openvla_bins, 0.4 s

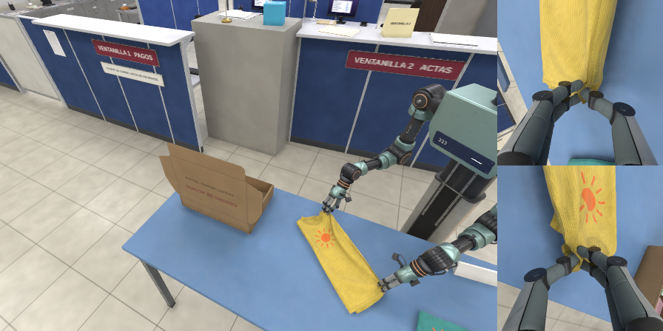R 403 234 1308, -41 87 27, -82 -22 -53, 0, tips 0 -10 144, 12 2 146, -12 3 146. L 543 490 1033, -55 66 50, 77 18 61, 0, tips 0 9 144, 12 -3 147, -12 -5 146. Base. Camera 1122, -2 -74 -67

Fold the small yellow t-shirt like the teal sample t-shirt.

143 133 142 124 123 133 0 128 128 128 128 128 128 128 128 128 142 131 139 123 123 134 0 128 128 128 128 128 128 128 128 128 128 128 128
